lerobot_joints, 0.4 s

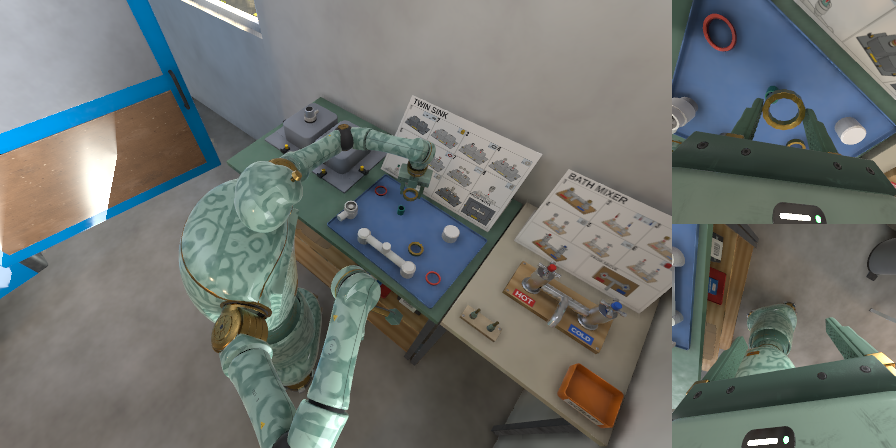R joints 137 50 -87 126 -99 123 -143, 366 -189 292, 0 0 -100, 0 -100 0, 110. L joints 87 58 -64 91 126 -127 150, 551 378 119, 1 0 -100, 97 -26 1, 56. Torso joints 217. Base. Camera 367 -426 1067, -8 56 -83, 100 10 -3
{"right_j1.pos": 136.9, "right_j2.pos": 50.0, "right_j3.pos": -87.3, "right_j4.pos": 126.2, "right_j5.pos": -98.5, "right_j6.pos": 123.3, "right_j7.pos": -143.2, "right_grip.pos": 100, "left_j1.pos": 87.1, "left_j2.pos": 58.0, "left_j3.pos": -63.7, "left_j4.pos": 90.6, "left_j5.pos": 126.0, "left_j6.pos": -126.8, "left_j7.pos": 149.7, "left_grip.pos": 51, "t1.pos": 216.8, "forward.pos": 0.0, "left.pos": 0.0, "turn_left.pos": 0.0}

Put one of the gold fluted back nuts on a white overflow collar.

{"right_j1.pos": 137.0, "right_j2.pos": 50.0, "right_j3.pos": -87.3, "right_j4.pos": 126.2, "right_j5.pos": -98.6, "right_j6.pos": 123.3, "right_j7.pos": -143.2, "right_grip.pos": 100, "left_j1.pos": 87.4, "left_j2.pos": 76.4, "left_j3.pos": -63.7, "left_j4.pos": 97.6, "left_j5.pos": 131.7, "left_j6.pos": -125.5, "left_j7.pos": 154.7, "left_grip.pos": 42, "t1.pos": 216.9, "forward.pos": 0.0, "left.pos": 0.0, "turn_left.pos": 0.0}
